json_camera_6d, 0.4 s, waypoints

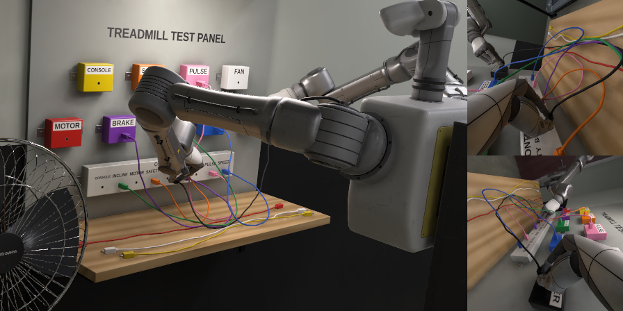R 84 -97 2138, -56 55 62, -70 8 -71, 1, tips 17 39 134, 17 63 135, 7 49 67, -11 47 60. L -165 66 1923, -54 55 64, -73 7 -68, 1, tips 16 -37 134, 18 -61 136, 7 -48 68, -11 -47 60. Base. Camera 588, 10 -97 -21
{"right": {"position": [0.084, -0.097, 2.138], "rotation": [0.439, 0.831, -0.341, -0.700, 0.079, -0.709], "gripper": 0.001, "thumb": [0.017, 0.039, 0.134], "index": [0.017, 0.063, 0.135], "middle": [0.007, 0.049, 0.067], "ring": [-0.011, 0.047, 0.060]}, "left": {"position": [-0.165, 0.066, 1.923], "rotation": [0.424, 0.830, -0.363, -0.728, 0.074, -0.681], "gripper": 0.001, "thumb": [0.016, -0.037, 0.134], "index": [0.018, -0.061, 0.136], "middle": [0.007, -0.048, 0.068], "ring": [-0.011, -0.047, 0.060]}, "base": [0.000, 0.000, 0.000]}

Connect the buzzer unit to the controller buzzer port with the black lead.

{"right": {"position": [0.076, -0.100, 2.146], "rotation": [0.437, 0.832, -0.340, -0.701, 0.079, -0.708], "gripper": 0.000, "thumb": [0.017, 0.051, 0.130], "index": [0.019, 0.051, 0.131], "middle": [0.007, 0.049, 0.067], "ring": [-0.011, 0.047, 0.060]}, "left": {"position": [-0.174, 0.064, 1.933], "rotation": [0.423, 0.831, -0.361, -0.729, 0.075, -0.681], "gripper": 0.000, "thumb": [0.017, -0.052, 0.129], "index": [0.020, -0.045, 0.130], "middle": [0.007, -0.048, 0.068], "ring": [-0.011, -0.047, 0.060]}, "base": [0.000, 0.000, 0.000]}
